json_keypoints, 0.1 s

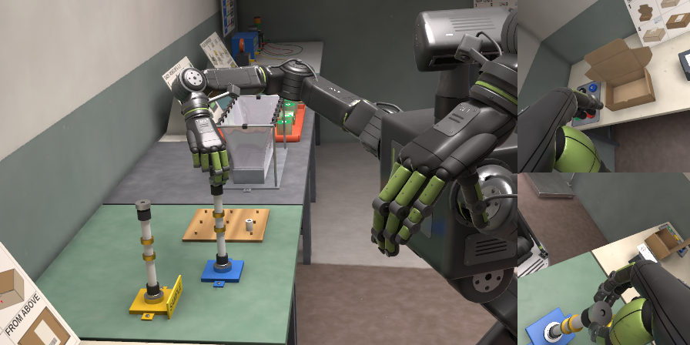R 409 -324 246, -2 0 -100, -10 99 0, 24, tips 15 28 124, 24 65 125, 6 67 125, -10 40 60, -21 39 55. L 327 462 457, 0 0 -100, -100 0 0, 96, tips 15 12 123, 21 -106 124, 4 -106 125, -13 -107 122, -28 -104 102. Base. Camera 658 1010 757, -24 -91 -35, -96 27 -5
{"right": {"points": [410.8, -323.6, 365.5, 410.9, -345.7, 245.6, 406.4, -302.2, 245.5], "thumb": [14.5, 27.5, 123.6], "index": [24.0, 65.3, 124.7], "middle": [6.3, 67.3, 124.8], "ring": [-9.5, 39.6, 60.2], "little": [-20.6, 39.2, 54.6]}, "left": {"points": [327.3, 461.9, 576.5, 269.2, 461.6, 456.6, 385.2, 461.6, 456.5], "thumb": [15.0, 12.0, 123.1], "index": [21.1, -105.7, 124.2], "middle": [4.0, -106.2, 125.3], "ring": [-12.6, -106.9, 121.5], "little": [-28.2, -104.4, 102.2]}, "base": [0.0, 0.0, 0.000]}

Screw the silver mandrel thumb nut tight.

{"right": {"points": [410.3, -324.7, 365.2, 404.1, -338.6, 245.3, 414.5, -311.6, 245.2], "thumb": [17.4, 43.9, 119.4], "index": [22.7, 57.2, 122.6], "middle": [6.0, 56.3, 120.9], "ring": [-9.6, 40.6, 57.8], "little": [-20.6, 39.2, 53.0]}, "left": {"points": [327.0, 461.7, 576.7, 268.8, 461.6, 456.8, 384.8, 461.6, 456.6]}}
